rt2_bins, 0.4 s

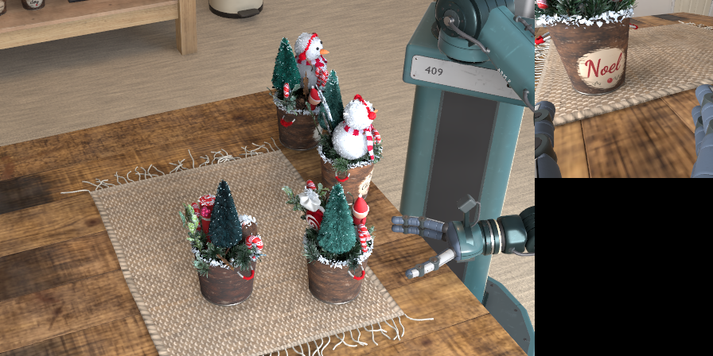R 412 -6 48, 42 -90 -12, -91 -43 1, 106, tips 0 -64 122, 10 62 123, -10 63 123. Camera 1567 178 1021, -76 -29 -59, -36 93 2

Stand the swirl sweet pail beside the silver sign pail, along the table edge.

0 152 130 129 128 127 141 0 128 128 128 128 128 128 128 128 128
